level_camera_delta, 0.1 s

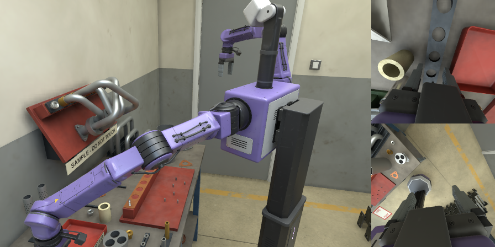R 250 256 1523, 0 100 0, 66 0 75, 94. L -368 688 529, 0 100 1, 20 -1 98, 52. Base. Camera 1523, 1 36 93, 100 -2 0

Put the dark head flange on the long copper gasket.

R500500500 L500521499499498501500 B500500500
